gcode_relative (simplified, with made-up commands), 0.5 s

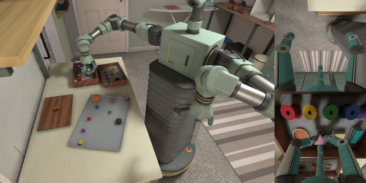R 342 -597 44, 0 0 -100, -84 -54 0, 17, tips 0 -17 146, 15 8 146, -14 8 146. L 363 268 240, 0 0 -100, 0 -100 0, 142, tips 0 82 147, 71 -41 147, -71 -41 147. Base. Camera 802 389 764, -53 -53 -66, -72 69 3

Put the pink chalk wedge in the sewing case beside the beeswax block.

T1 G91 G1 X1.2 Y0.5 Z-8.1 A0.0 B0.0 C0.0 S2.0
